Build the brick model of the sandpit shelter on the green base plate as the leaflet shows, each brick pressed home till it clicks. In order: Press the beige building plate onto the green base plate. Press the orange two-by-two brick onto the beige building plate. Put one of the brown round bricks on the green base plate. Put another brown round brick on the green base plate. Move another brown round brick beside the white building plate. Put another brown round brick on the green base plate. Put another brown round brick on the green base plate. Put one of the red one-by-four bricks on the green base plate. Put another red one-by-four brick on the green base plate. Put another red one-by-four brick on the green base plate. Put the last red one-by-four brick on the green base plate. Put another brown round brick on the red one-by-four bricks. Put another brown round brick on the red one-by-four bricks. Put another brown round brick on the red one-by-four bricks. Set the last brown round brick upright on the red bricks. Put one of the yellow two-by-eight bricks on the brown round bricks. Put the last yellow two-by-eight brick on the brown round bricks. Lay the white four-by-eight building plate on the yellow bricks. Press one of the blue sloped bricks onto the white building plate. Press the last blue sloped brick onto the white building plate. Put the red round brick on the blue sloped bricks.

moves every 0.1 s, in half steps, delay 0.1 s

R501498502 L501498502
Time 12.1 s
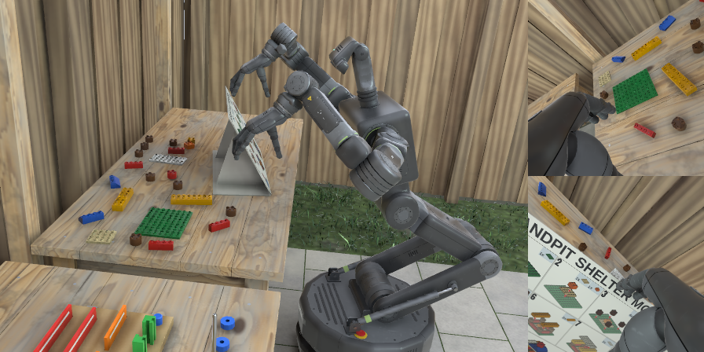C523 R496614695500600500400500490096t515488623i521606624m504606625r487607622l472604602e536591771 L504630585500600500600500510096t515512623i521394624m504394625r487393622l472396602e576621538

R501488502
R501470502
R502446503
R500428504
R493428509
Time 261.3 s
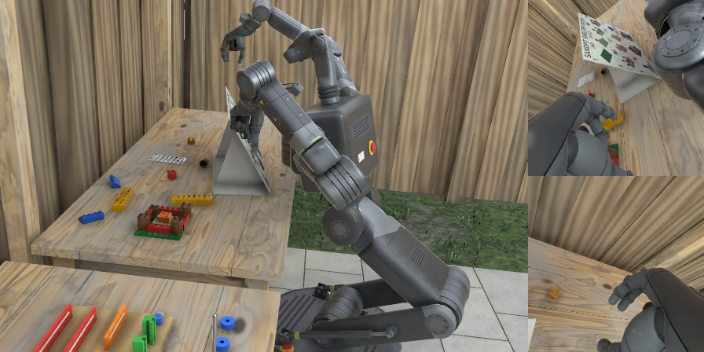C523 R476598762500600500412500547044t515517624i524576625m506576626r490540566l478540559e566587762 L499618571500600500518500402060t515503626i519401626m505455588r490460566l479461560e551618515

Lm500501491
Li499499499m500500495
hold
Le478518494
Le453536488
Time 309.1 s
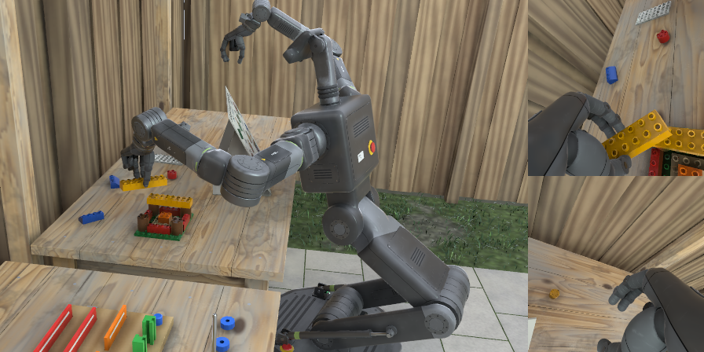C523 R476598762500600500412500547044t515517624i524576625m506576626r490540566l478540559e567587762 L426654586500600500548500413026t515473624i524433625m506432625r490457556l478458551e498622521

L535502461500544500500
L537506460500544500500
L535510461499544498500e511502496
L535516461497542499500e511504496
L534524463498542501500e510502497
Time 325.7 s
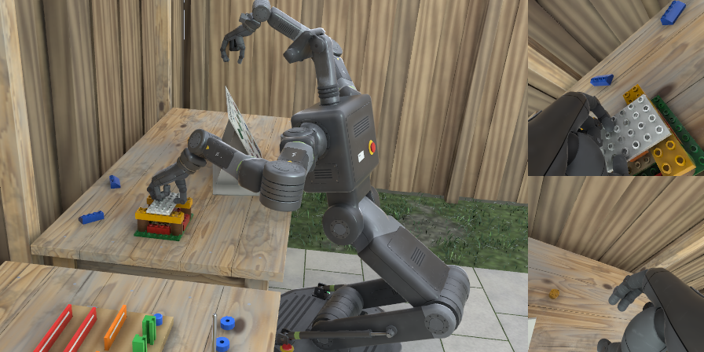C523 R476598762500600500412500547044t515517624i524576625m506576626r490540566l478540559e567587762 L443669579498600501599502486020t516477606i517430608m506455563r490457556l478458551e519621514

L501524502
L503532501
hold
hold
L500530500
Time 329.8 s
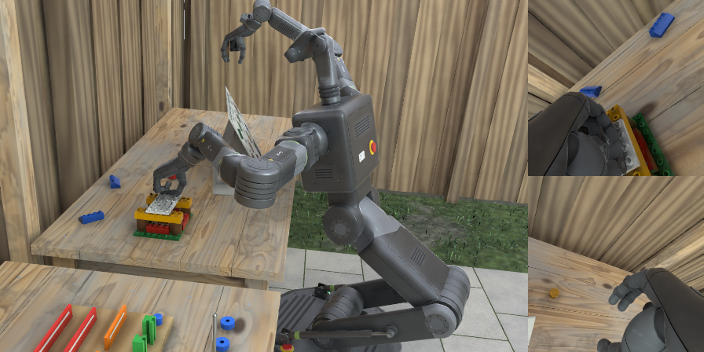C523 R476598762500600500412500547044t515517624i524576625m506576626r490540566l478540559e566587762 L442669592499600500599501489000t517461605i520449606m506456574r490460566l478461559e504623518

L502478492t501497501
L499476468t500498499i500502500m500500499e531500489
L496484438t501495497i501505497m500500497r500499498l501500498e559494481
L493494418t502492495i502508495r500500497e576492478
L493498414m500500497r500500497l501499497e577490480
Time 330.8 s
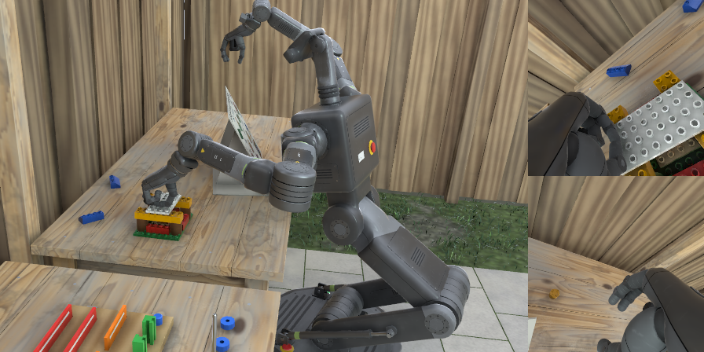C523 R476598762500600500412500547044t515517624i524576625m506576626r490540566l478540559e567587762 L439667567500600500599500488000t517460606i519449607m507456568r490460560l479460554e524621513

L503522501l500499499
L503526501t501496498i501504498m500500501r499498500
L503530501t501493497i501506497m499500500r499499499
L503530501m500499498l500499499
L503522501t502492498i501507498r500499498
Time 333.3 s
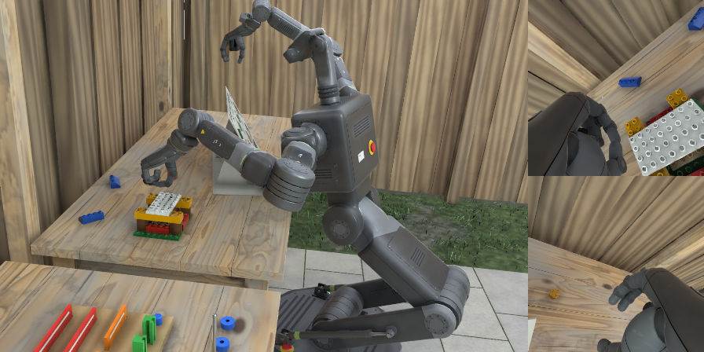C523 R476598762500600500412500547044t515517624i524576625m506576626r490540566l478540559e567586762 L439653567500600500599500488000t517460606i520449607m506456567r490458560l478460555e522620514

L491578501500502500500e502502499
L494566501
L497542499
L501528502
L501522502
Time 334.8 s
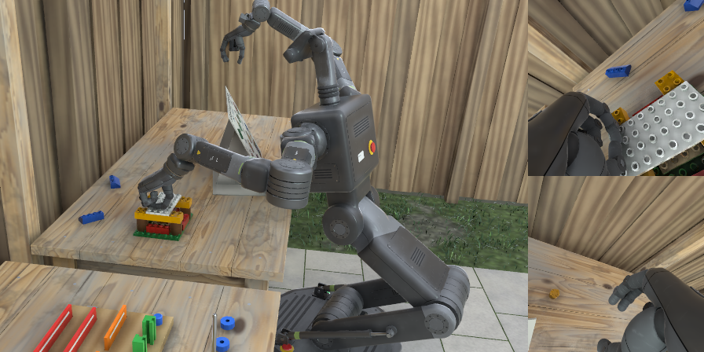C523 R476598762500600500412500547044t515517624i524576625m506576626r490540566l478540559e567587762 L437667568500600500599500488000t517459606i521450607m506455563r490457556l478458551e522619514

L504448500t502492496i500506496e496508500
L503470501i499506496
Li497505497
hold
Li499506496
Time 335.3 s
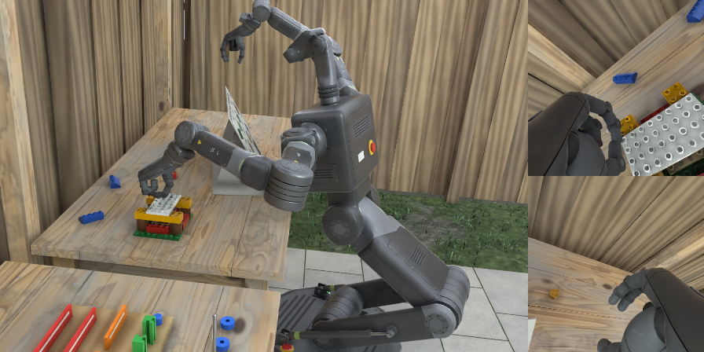C523 R476598762500600500412500547044t515517624i524576625m506576626r490540566l478540559e567586762 L437660567500600500599500488000t516459606i520450607m506455563r490457556l478458551e522620514

Lt502494497i501505497m500500498r499499499l500499499
Lt502499502i500499503m500501502
Lt501511512i498482516m499502523r500500501l501500500
Lt499535518i498460519m498480553r500502503l500501501
Lt498545514i504453511m500445556r500501505l501502505
Lt499537505i504470501m499444535r500502505l501503506
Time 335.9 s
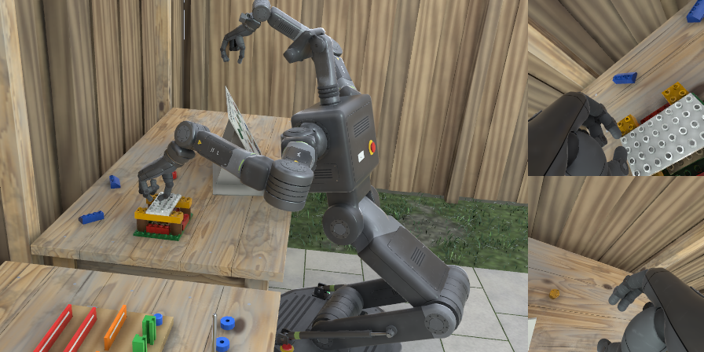C523 R476598761500600500412500547044t515517624i524576625m506576626r490540566l478540559e567586762 L437660567500600500599500488014t517472619i517429625m505457590r490457557l478458551e522620514

Lt500519498i505484496m502464509l500502504
Lt500510498i503493498m501483500r500500502
Lm501490500r500500502l500500502
Lm500494500r500500502
Lr500500502
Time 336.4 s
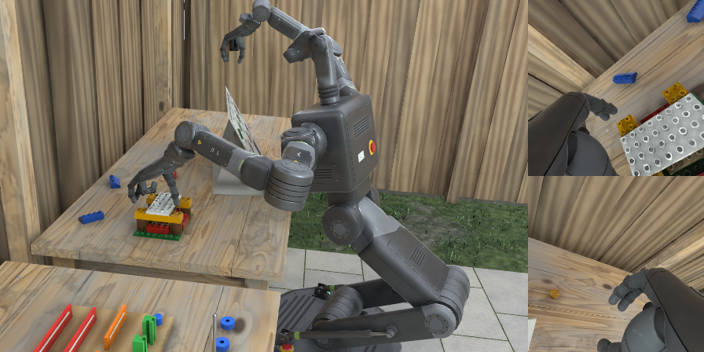C523 R476598762500600500412500547044t515517624i524576625m506576626r490540566l478540559e567586762 L437660567500600500599500488096t515511623i524395625m506396625r490459563l478461557e522620514

Lr500500502l501500502
hold
Lr500501501
L498494501500498500500t500492502i500504501m500504500r500501501
L487486505500492500500i500505501m500505500
L471480510500486500500i500505501m500505500
L453482514500476500500t500498500m501500500
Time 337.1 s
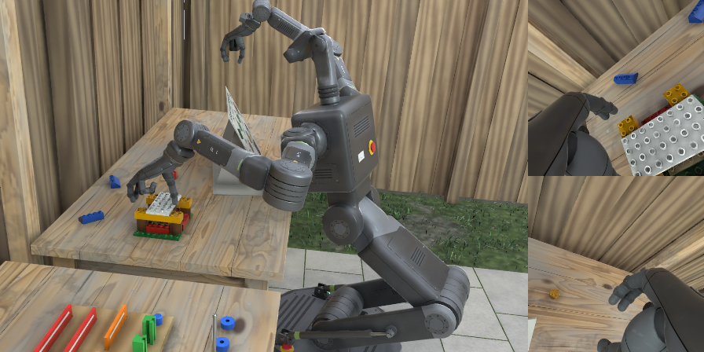C523 R476598761500600500412500547044t515517624i524576625m506576626r490540566l478540559e567586762 L436659568500600501599500490094t515507624i524398625m506397625r490460566l479461559e520620514

L439486518500470500500t500494501i500503501m500502500r500500499
L429494521498464501500t499500500i500502500m500503500r500500501
L424498524498460501500t500496501i500502500r500500499
L422502525498458501500t500503499i500500499r500500501
L422506525500460500500
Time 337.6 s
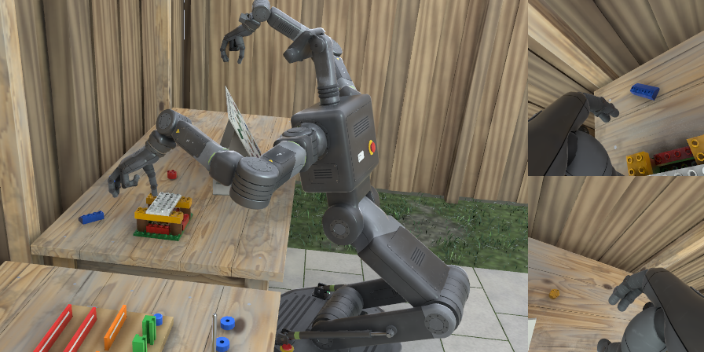C523 R476598761500600500412500547044t515517624i524576625m506576626r490540566l478540559e566586762 L421657572500600500599500515086t515503625i524402626m506401625r490460566l479461559e500623519

L422510525500460500500
L424514524498460501500t500501500
L422520525498460501500
L424528524499460503500
L429538521499464503500e436518568
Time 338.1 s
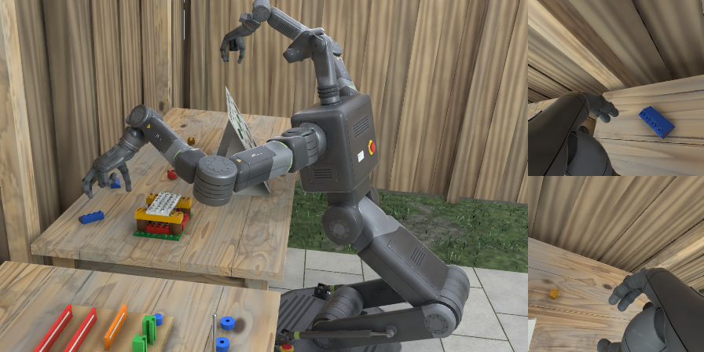C523 R476598761500600500412500547044t515517624i524576625m506576626r490540566l478540559e567586762 L402660578501600500588499547088t515505624i524402625m506401625r490460567l479461559e478629534

L441546519498470501500e450514560
L460544512498480501500
L481538507501488502500
L494520501
hold
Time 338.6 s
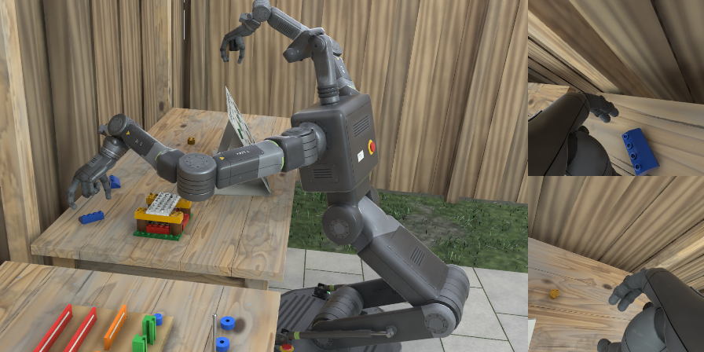C523 R476598762500600500412500547044t515517624i524576625m506576626r490540566l478540559e567586762 L389671582500600500576500565088t515505624i524402625m506401625r490460567l479461559e467633546

L503496501
hold
L503498501t500499500i500502500m500501500
L503512501t500495500i500506500m500505500
L503532501t500495500i500506500
L503542501t500495500i500506500m500505500
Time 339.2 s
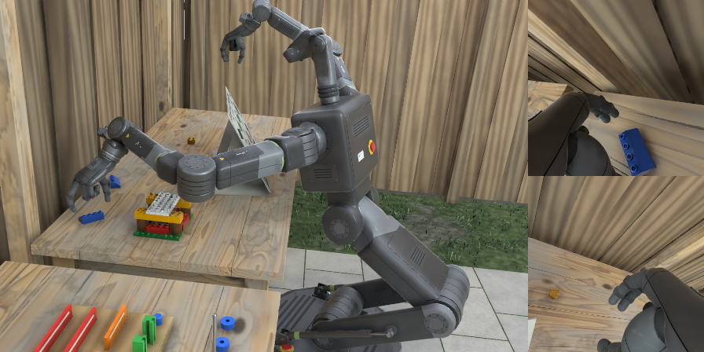C523 R476598762500600500412500547044t515517624i524576625m506576626r490540566l478540559e567586762 L388673582500600501575500566084t515503624i524405625m506403625r490460567l479461559e468633546

L502542499t500495500i500506500m500505500
L502528499t500495500i500506500m500505500
L503518501t500495500i500506500m500505500
L503506501t500495500i500506500m500505500
Lt500495500i500506500m500505500
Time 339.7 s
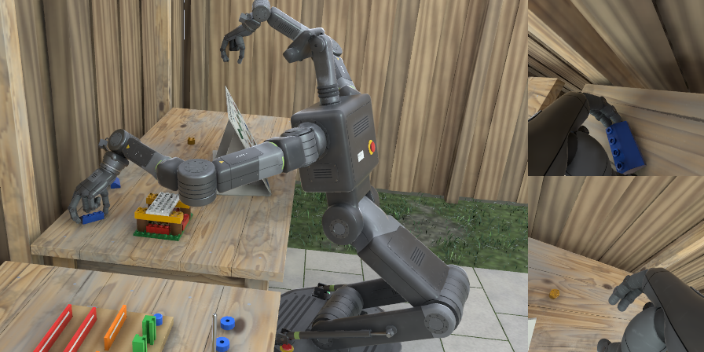C523 R476598762500600500412500547044t515517624i524576625m506576626r490540566l478540559e567586762 L389681582500600501575500566067t515495624i524415625m506411625r490460567l479461559e468636546

Lt500496500i500501500m500505500
Lt500501500m500505500
Lm500501500
Lt500490500i500506500m500503499r500500499
Lt501475497i499512499m500509498r500500497l500500498
Lt502464494i499517498m500515497
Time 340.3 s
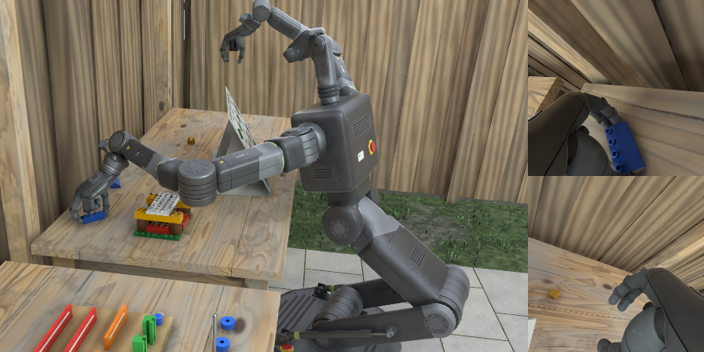C523 R476598762500600500412500547044t515517624i524576625m506576626r490540566l478540559e567586762 L389682582500600500575500566061t515493624i524418625m506417625r490460566l479461559e468636546

L503482501m500515497r500500497l501500497
L503464501t503465493i498519497m499517496r500500497
L514438501500506500500r500500497l501499497
L531422501497514499500r500500497
L555416502498524501500
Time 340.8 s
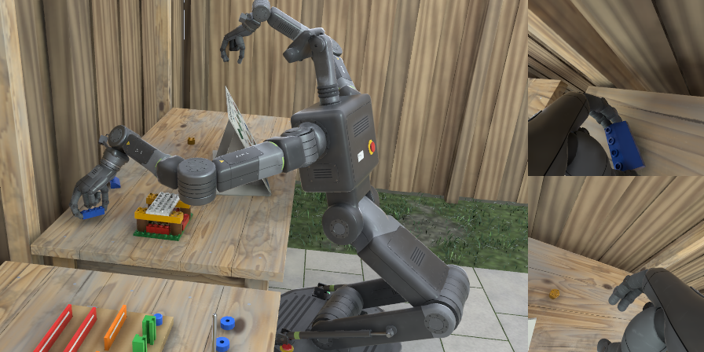C523 R476598762500600500412500547044t515517624i524576625m506576626r490540566l478540559e567586762 L389677582500600500576500565058t515490624i524418625m506418625r490460562l479461556e468635545

L574424503500532500500r500499497l500500498
L585438503500538500500
L588452504499540498500
L589464505499540498500r499499498l500499498
L588470504502540499500
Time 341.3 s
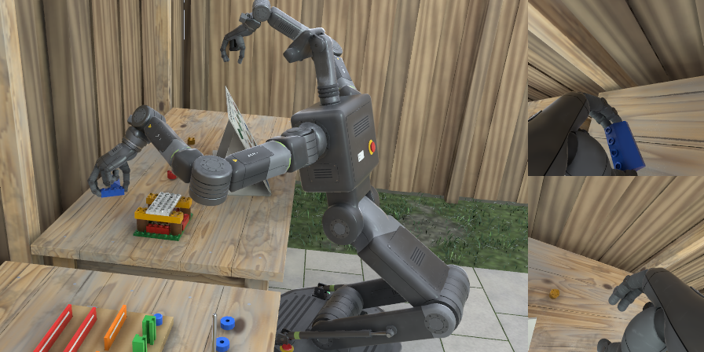C523 R476598761500600500412500547044t515517624i524576625m506576626r490540566l478540559e567586762 L406660583499600499590501543057t515490624i523418625m506418625r490459558l479460553e478629534

L590478503502540499500
L590482503502540499500t502465493r500498499l500499499
L588490504501540497500e574484456
L586498505501540497500e577488461
L579510504500538500500
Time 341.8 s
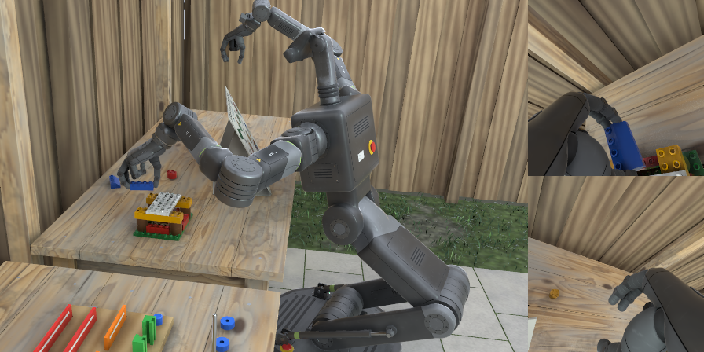C523 R476598761500600500412500547044t515517624i524576625m506576626r490540566l478540559e567586762 L427655583499600500599501511057t515490625i523418625m506418625r490457556l478458551e496623522

L569518503500532500500
L549524501500522500500
L529524502502512499500
L512518500
hold
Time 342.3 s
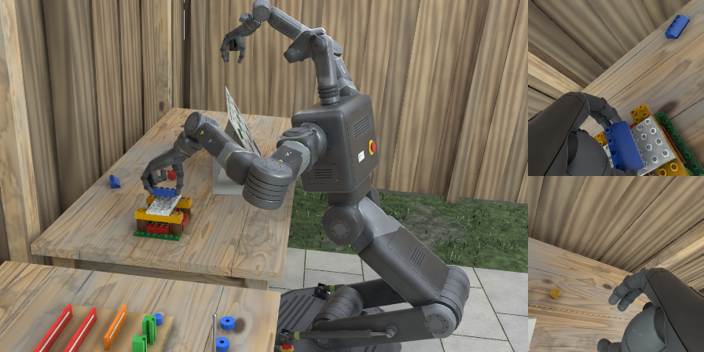C523 R476598761500600500412500547044t515517624i524576625m506576626r490540566l478540559e567586762 L441660584499600500599501488057t515490625i523418625m506418625r490457556l478458550e511621516

hold
hold
L500500500502498499500
L497506499506498499500
L497508499
L502508499
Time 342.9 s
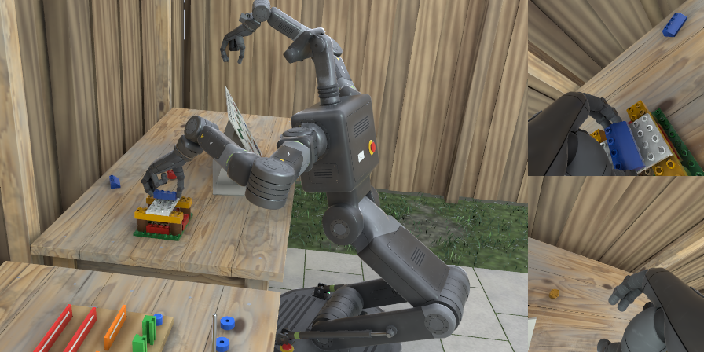C523 R476598762500600500412500547044t515517624i524576625m506576626r490540566l478540559e567586762 L441662584500600502599500488057t515490625i523418625m506418625r490457556l478458550e512621516

L503508501
L503508501
L502512499
L502518499
L502524499500500500500
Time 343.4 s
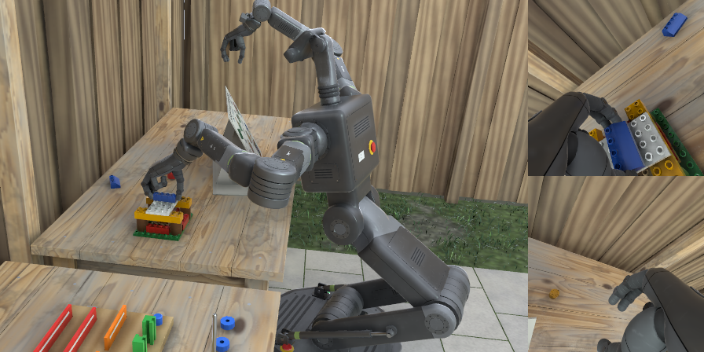C523 R476598762499600500412500547044t515517624i524576625m506576626r490540566l478540559e567586762 L441664584500600503599500488057t515491624i523418625m506418625r490457556l478458550e513620515

L502530499
L502532499
L502528499
L502522499
hold
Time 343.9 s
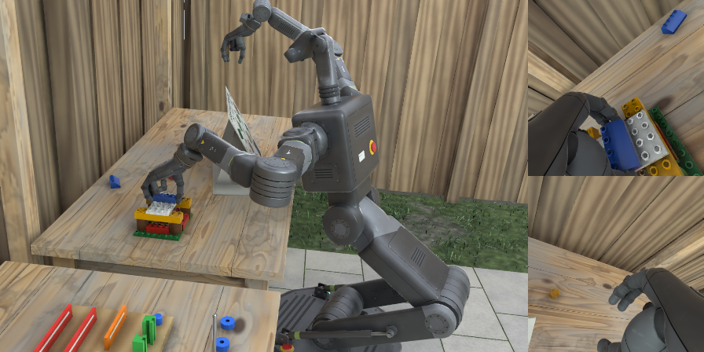C523 R476598762500600500412500547044t515517624i524576625m506576626r490540566l478540559e566587762 L441667584499600503599501488057t515491624i523419625m506419624r490457556l478458550e513620515

hold
hold
L502508499t502473496i499513499m500512498
L503502498t501491500i500504500m500504500
L502500499t500501500i500499500m500499500
L502498499t500501500i500499500m500499500
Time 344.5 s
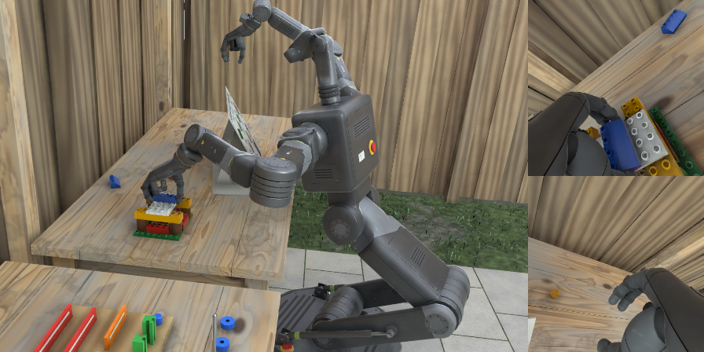C523 R476598762500600500412500547044t515517624i524576625m506576626r490540566l478540559e566587762 L441667584499600503599501488058t515492624i523419625m506418624r490457556l478458550e513620515

L503488501t500501500i500499500m500499500
L504474500t500501500i500498500m500498500
L503462501t500505500i500494500m500494500r500501501l500501501
L503460501t500507499i500491500m500491500r500501502l501503503
L503470501t500504500m500493501r500502506l500501504
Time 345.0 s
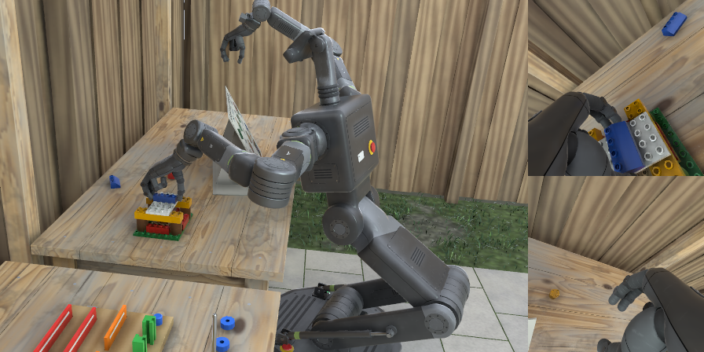C523 R476598761500600500412500547044t515517624i524576625m506576626r490540566l478540559e567586762 L441663584500600503599500488066t515495624i523415625m506414624r490457556l478458551e513620515

Lr500501504l500501503
Ll500500505
Lt500499500m501500500r500502503
Lr500502503l501500504
Lt500495500i500507500m500505500r500500504
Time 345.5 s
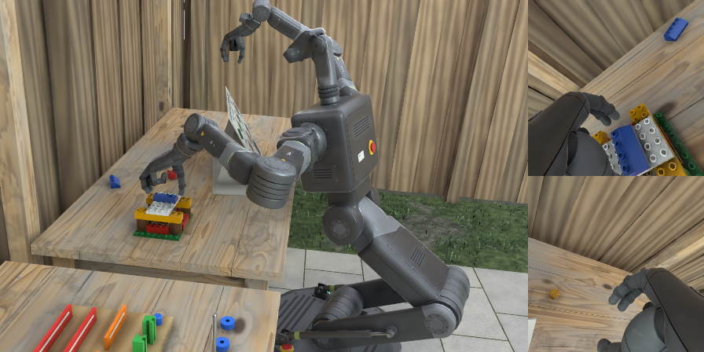C523 R476598762500600500412500547044t515517624i524576625m506576626r490540566l478540559e567586762 L441660584500600503599500488077t515499624i523408625m506407625r490460562l478461557e512620515

Lt500495500m500505500
L502496499t500495500i500506500m500505500
L502494499498500501500t500495500i500506500m500505500
Lt500495500i500506500m500505500
L503494501t500495500i500505500m500505500
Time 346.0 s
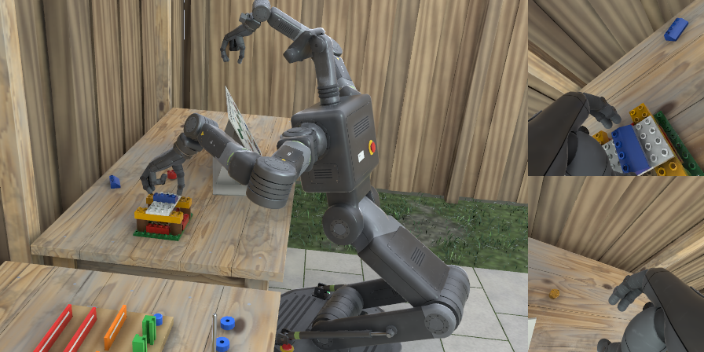C523 R476598762500600500412500547044t515517624i524576625m506576626r490540566l478540559e567586762 L441659583500600503599500489063t515493624i523416625m506414625r490460566l479461559e512620515

Lt500495500i500505500m500505500
L503494501t500496500i500505500m500505500
Lt500496500i500504500m500505500
L502494499497500499500t500496500i500504500m500505500
Lt500496500i500504500m500505500
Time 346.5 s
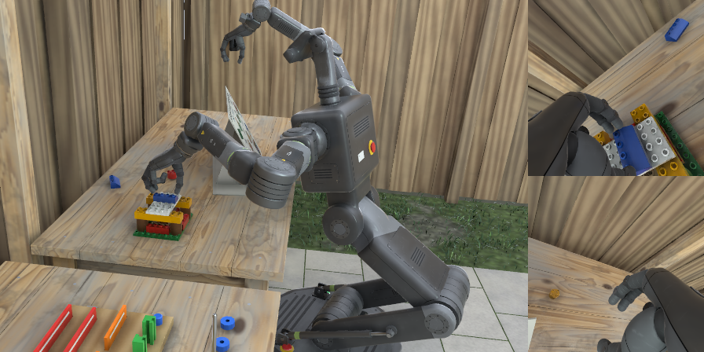C523 R476598762500600500412500547044t515517624i524576625m506576626r490540566l478540559e567586762 L441659583500600502599501488048t515486624i523424625m506422625r490460566l479461559e512620515

Lt500496500i500504500m500505500
L503496501500502500500t500496500i500504500m500505500
L503494501t500496500i500504500m500505500
Lt500496500i500504500m500505500
L502496499498500501500t500496500i500504500m500505500
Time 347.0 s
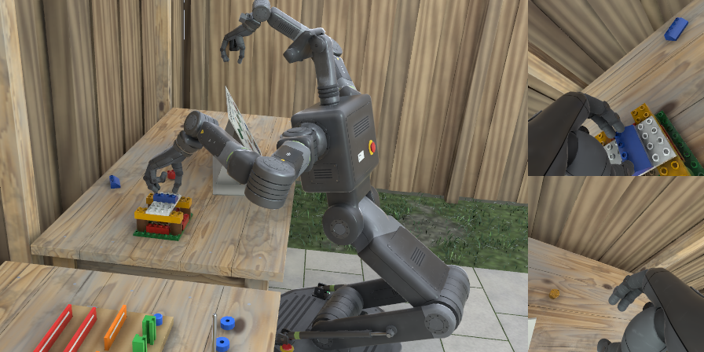C523 R476598762500600500412500547044t515517624i524576625m506576626r490540566l478540559e567586762 L441658583500600501599500488035t515480624i523430625m506430625r490460566l479461559e512620516

L503496501t500496500i500504500m500505500
L503494501t500495500i500504500m500505500
Lt500495500i500504500m500505500
L502494499t500495500i500504500m500505500
L502500499t500495500i500504500m500505500
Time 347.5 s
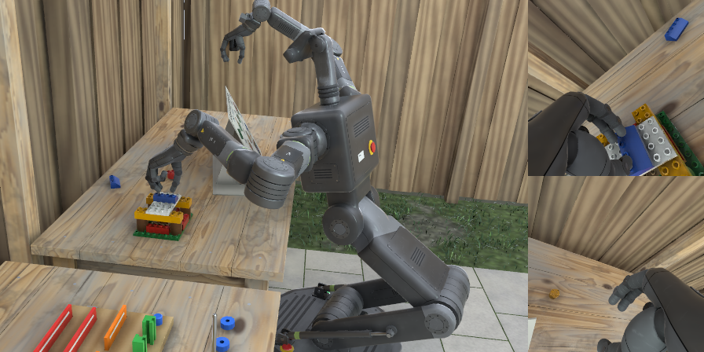C523 R476598762500600500412500547044t515517624i524576625m506576626r490540566l478540559e567586762 L441657583500600501599500488021t515474624i523437625m506438626r490460566l479461559e511620516

L502508499t500495500i500504500m500506500
L504516500t500495500i500504500m500506500
L503522501t500495500i500504500m500506500
L503524501t500495500i500504500m500505500e500506500
L504528500499500498500t500495500i500504500
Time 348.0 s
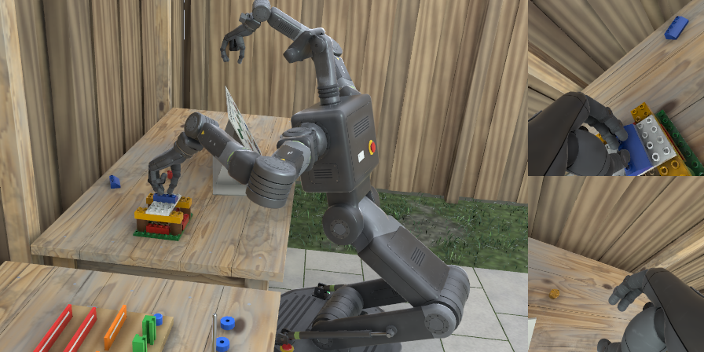C523 R476598762500600500412500547044t515517624i524576625m506576626r490540566l478540559e567586762 L441659583499600501599501488005t515466624i523443625m506448624r490460566l479461559e512620515

L502528499t500496500i500505500
Lt501496500i500504500
L496520498t500496500
L498506497t500495500
L496492498t501497500
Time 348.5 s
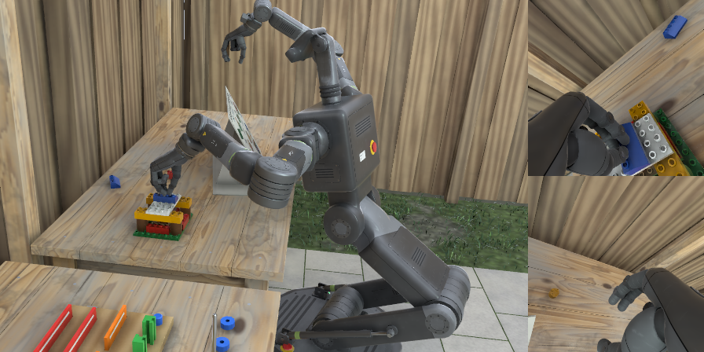C523 R477598762499600500412500547044t515517624i524576625m506576626r490540566l478540559e567586762 L442660583499600500599501488000t515462624i523449625m506451625r490460566l479461559e512621516

L496478498t501494498i499503499m500502499l500500499
L499462498t501491497i499505499m500504498r500500497l500500497
L504446500t501490496i499505498
L505448501t501490497i499505498m499504498r500500497l501500497
Lt501489496i499505498m499505497r500500497l501499498
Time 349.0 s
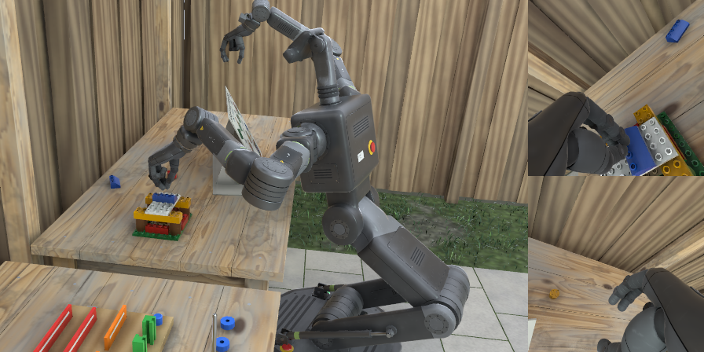C523 R476598762500600500412500547044t515517624i524576625m506576626r490540566l478540559e566586762 L441654583500600500599500488000t515459624i523451625m507451625r490460563l479461557e510621516

Lt501488496r500500497l501499498
L502498499t501488495i498506497m500506497r500500497l500500498
Lt501491497i498504498m500504498r500500497l500500498
L502502499t500498499i499501499m500501499l500500498
L500524500r500499499l500499499
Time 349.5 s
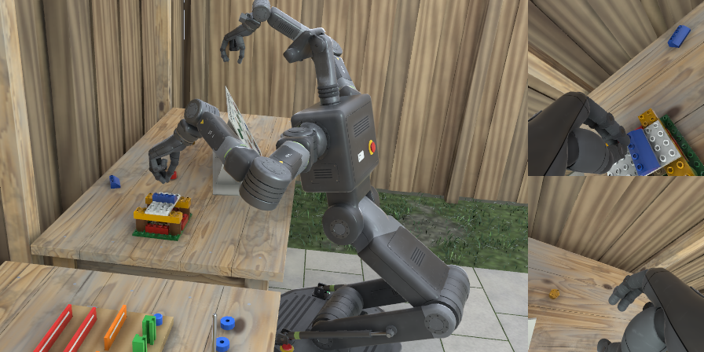C523 R476598762500600500412500547044t515517624i524576625m506576626r490540566l478540559e567586762 L441650583500600500599500488000t515458624i523450625m507451625r490460559l479460554e509621516

L497546499m499501500r499498500l500499500
L498546501i500502500r499499501l500500501
L500532500r500500502l500501502
L503524501
L503526501
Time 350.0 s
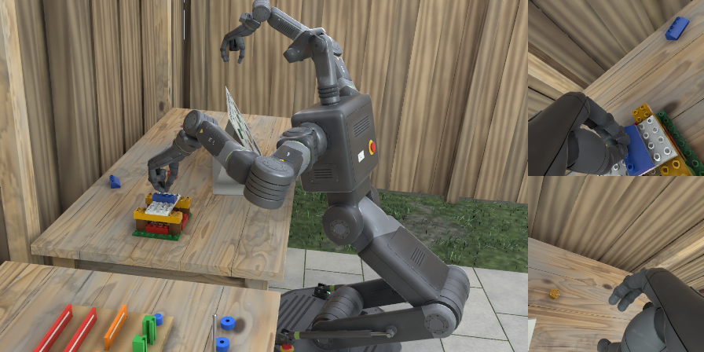C523 R476598762500600500412500547044t515517624i524576625m506576626r490540566l478540559e567586762 L440658583500600500599500488000t515459624i524450626m506450625r490459559l478460554e511620516

L504530500t501495499i499503499m500502499r500500501
L502536499t501490497i498505498m500505497r500499500
L499536498t502488496i498507497m500506496r500499498l501499498
L496534498
L496518498t502490496r500499497l500499498
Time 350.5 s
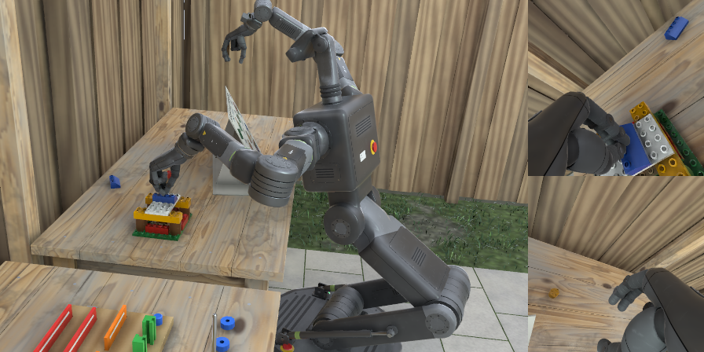C523 R477598762499600500412499547044t515517624i524576625m506576626r490540566l478540559e567586762 L441659583498600501599502488000t514456623i524450625m506450625r490458560l478460554e512620515

L496502498t502491496m499505497l500499498
L496488498t502491496r499499498e494512501
L497472499i498505498e490508503
L503452501t501494497i499504498m500503499r500499498l500499499e489508502
L505442501t501501500i500501500m500500501l500500499
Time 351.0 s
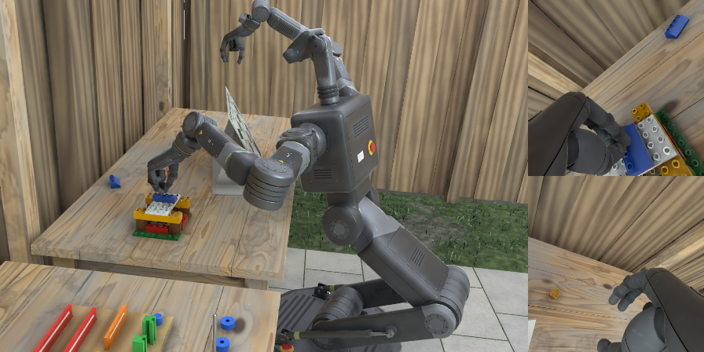C523 R475598762500600500412500547044t515517624i524576625m506576626r490540566l478540559e566587762 L440658583500600500599500488000t515456623i524450625m505451624r490457556l478458551e511622516

L504456500i500501500r500501501l500501501
Li499501500r500501503l501502503
Lr500501504l501501503
Lm500500499r500501503l501501502
hold
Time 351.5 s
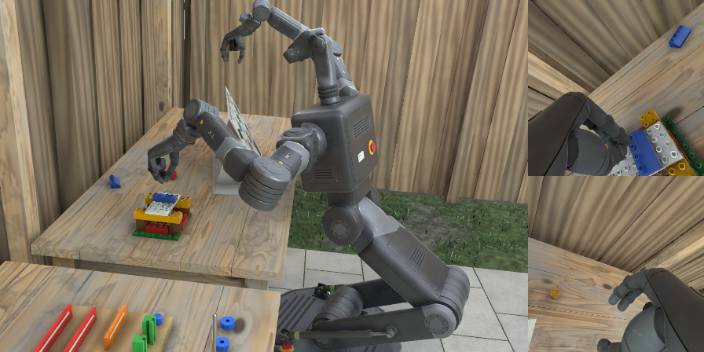C523 R476598762500600500412500547044t515517624i524576625m506576626r490540566l478540559e567587762 L440650583500600500599500488000t515458623i524450626m505450625r490458558l479459553e509622516

L498494508500504500500t500503501i501497501m500496501l500500501
L486486520500510500500t500521503i504479503m501484503r500500502l500500503
L471482538500518500500t501538502i502461502m501459502r500502504l500501504
L455486554500528500500t500541500i501457499m501458500l500501504
L445492568500534500500t500528498i499473498m500472498r500501503
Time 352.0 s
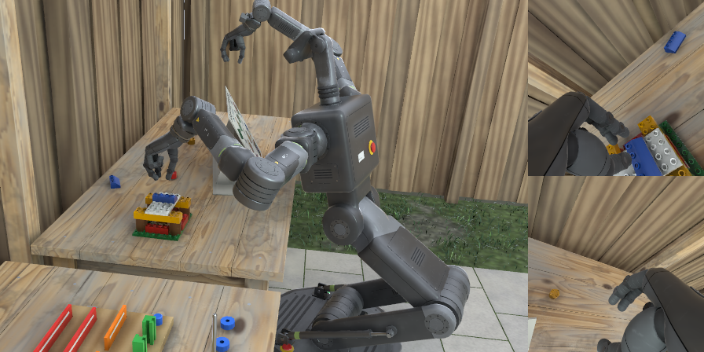C523 R476598761500600500412500547044t515517624i524576625m506576626r490540566l478540559e567586762 L438648586500600500598500482031t515478626i527432629m506431628r490459562l478460556e504622518

L438496576500540500500i498485497m500488497r500500502l500500502
L436500580500540500500t500504499i498489497
L434504581501542502500i499490497r500499501
L434506581501542502500i500492497
L434510581499542503500
